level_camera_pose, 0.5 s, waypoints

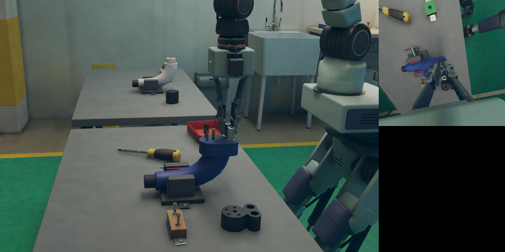R 98 309 983, 0 100 0, 99 0 17, 15. Base. Camera 476, 1 30 95, 100 -2 0
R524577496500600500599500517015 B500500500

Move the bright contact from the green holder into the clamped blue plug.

R524578496500600500599500516030
